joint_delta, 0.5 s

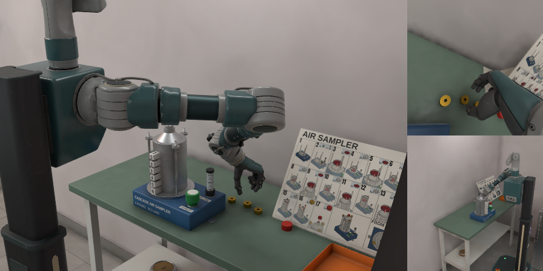R joints 87 56 -123 107 -147 60 -73, 534 -263 70, 1 0 -100, 89 -46 0, 41, tips 15 19 125, 24 75 126, 6 74 125, -10 40 66, -21 39 60. Torso joints 723. Base. Camera -692 -896 772, 78 51 -35, 55 -84 -1

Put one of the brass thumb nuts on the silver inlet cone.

R439466502446457472540499m500501500r500500500l500500500 B500500500
